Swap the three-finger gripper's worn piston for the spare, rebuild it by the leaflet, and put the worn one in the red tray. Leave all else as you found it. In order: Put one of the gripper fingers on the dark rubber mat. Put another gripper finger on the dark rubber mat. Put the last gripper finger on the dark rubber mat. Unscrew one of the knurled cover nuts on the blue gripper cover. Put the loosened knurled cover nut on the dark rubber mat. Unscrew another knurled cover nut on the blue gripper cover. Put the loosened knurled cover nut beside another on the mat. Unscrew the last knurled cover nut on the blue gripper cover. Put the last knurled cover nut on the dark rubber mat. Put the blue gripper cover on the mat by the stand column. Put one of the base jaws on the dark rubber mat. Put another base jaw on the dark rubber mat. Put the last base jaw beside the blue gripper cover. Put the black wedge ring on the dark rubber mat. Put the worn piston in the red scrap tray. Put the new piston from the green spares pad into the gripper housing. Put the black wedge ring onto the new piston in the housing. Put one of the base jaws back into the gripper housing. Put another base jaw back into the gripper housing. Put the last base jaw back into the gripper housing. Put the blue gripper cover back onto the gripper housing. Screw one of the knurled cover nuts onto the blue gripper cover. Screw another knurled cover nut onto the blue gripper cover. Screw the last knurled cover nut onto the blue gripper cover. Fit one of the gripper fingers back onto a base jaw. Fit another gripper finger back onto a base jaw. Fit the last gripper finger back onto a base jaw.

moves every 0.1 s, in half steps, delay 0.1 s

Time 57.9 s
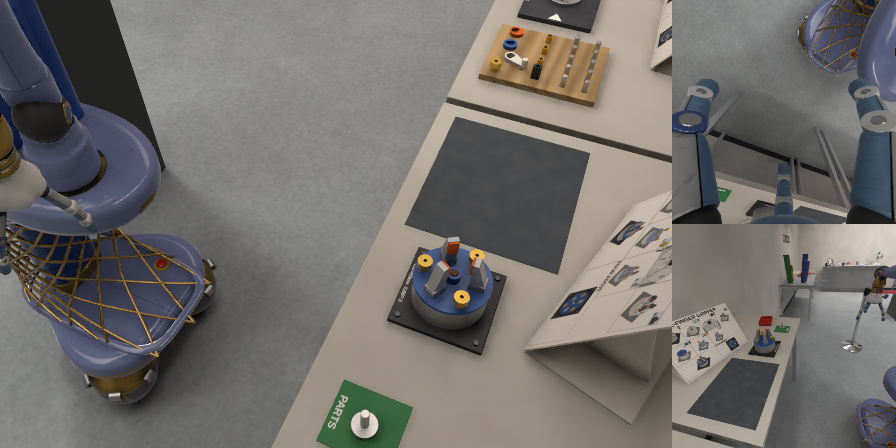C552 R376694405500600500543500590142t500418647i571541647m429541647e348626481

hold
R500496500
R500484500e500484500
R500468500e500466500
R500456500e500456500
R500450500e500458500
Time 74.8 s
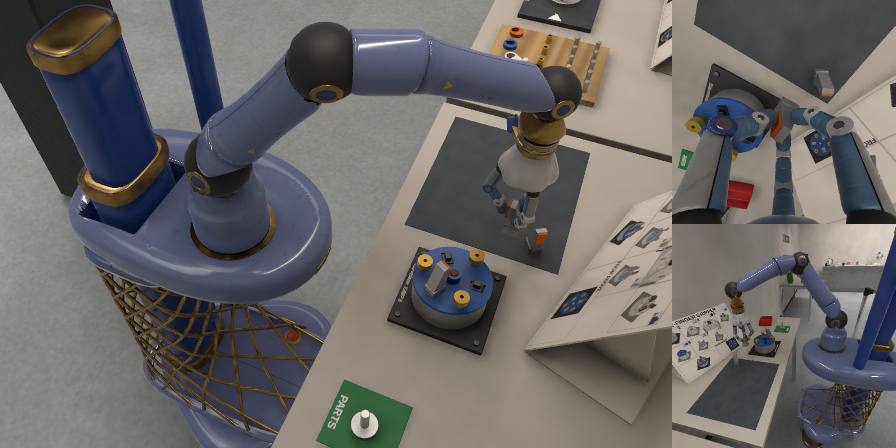C552 R573700419499600500592501461017t500483645i515508646m485508646e496616407

R562560590
R558564583
R544562565
R527554541
R512538516
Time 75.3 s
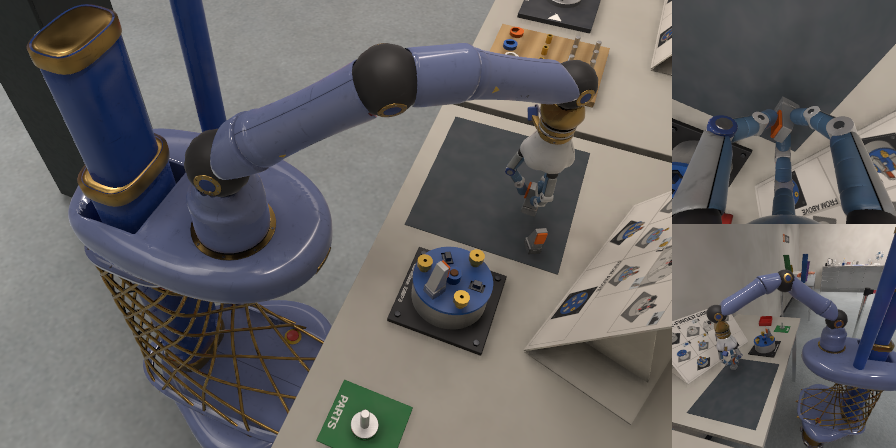C552 R589718444499600500592501461017t500484645i515508646m485508646e516634419

R504524504
R500512500t500517491m527488483
hold
hold
hold
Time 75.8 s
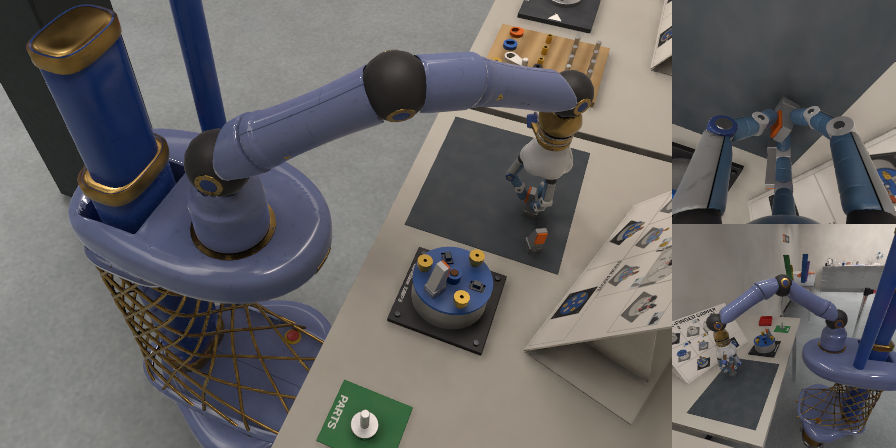C552 R590723445500600500592500461017t500484645i515508646m485508646e517635419

Rt500513493i479490488m521491488
Rt500505498i492496497m508497497
R500500498500498500500t500499500i501500500m499500500
Rt500499500i501501500m499501500
R500500500t500499500i501501500m499501500
R500496500t500498500i501501500m499501500
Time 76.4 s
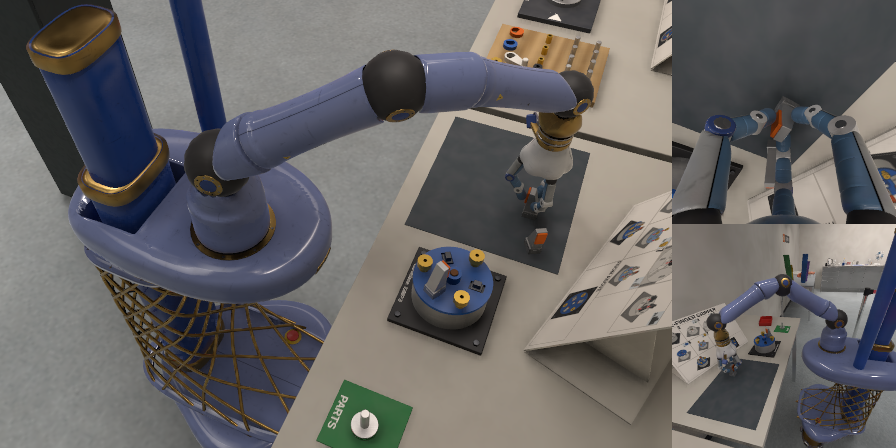C552 R590723445500600500592500461022t500481646i517509647m483509646e517635419

R500480500t500494500i505504500m495503500
R500462500t500489500i510507499m490506499
R500450500t500491501i508506500m492505500
R498444496t500495501i505503500e488486494
R481448480
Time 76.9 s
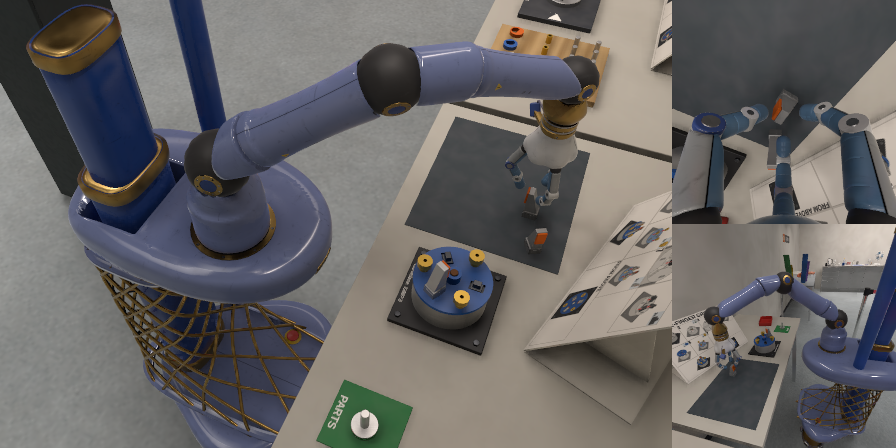C552 R590713444500600500592500461043t500471646i526515646m474514646e515632419

R459452457
R440458436
R430464424
R424468418
R420472416500502502500
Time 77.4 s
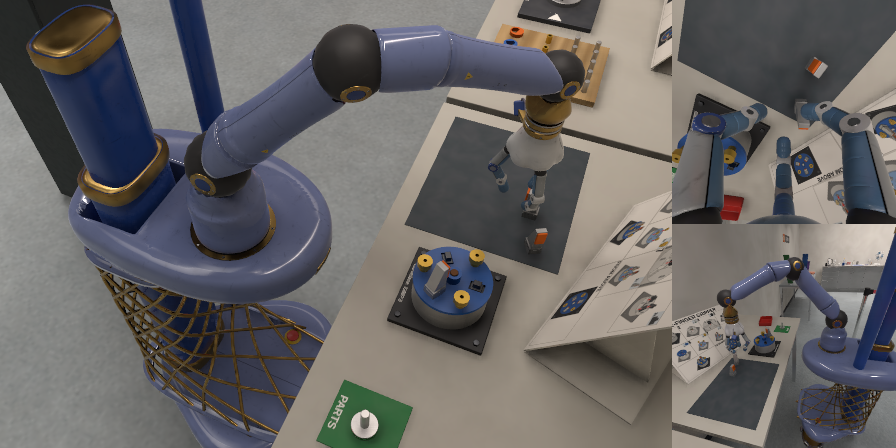C552 R576702430501600500592499462043t500470647i526515646m474514646e502620412

R420476416
R420480416
R418482414
R420484414
R420488416500502502500
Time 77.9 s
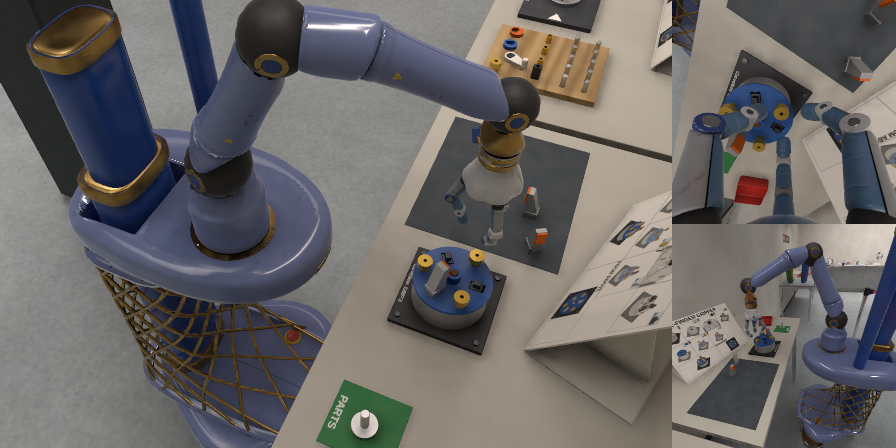C552 R552696405501600500592499461043t500470647i526515646m474514646e475605409

R424494420
R442504439e464490499
R463510459
R481508478
hold
